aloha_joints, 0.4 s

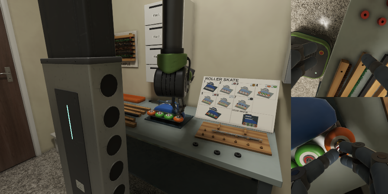R joints -13 -9 104 29 -75 122, 413 -102 97, -3 -9 -100, -36 -93 9, 0, tips 0 -9 145, 12 8 147, -12 8 147. L joints 75 -16 120 35 -84 121, 219 501 165, 0 0 -100, 97 23 0, 65, tips 0 42 146, 12 -40 147, -12 -41 146. Torso joints 710. Base. Camera -413 -450 426, 79 55 -26, 57 -82 -3
[1.311, -0.284, 2.101, 0.606, -1.463, 2.105, 0.51, 0.000, 0.042, 0.146, 0.012, -0.040, 0.147, -0.012, -0.041, 0.146, -0.228, -0.160, 1.813, 0.504, -1.312, 2.126, 0.00, 0.000, -0.009, 0.145, 0.012, 0.008, 0.147, -0.012, 0.008, 0.147, 0.710, 0.000, 0.000, 0.000]

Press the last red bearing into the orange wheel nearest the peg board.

[1.309, -0.283, 2.101, 0.604, -1.463, 2.108, 0.52, 0.000, 0.042, 0.145, 0.012, -0.041, 0.147, -0.012, -0.040, 0.146, -0.230, -0.158, 1.766, 0.510, -1.272, 2.105, 0.00, 0.000, -0.009, 0.145, 0.012, 0.008, 0.146, -0.012, 0.008, 0.147, 0.710, 0.000, 0.000, 0.000]
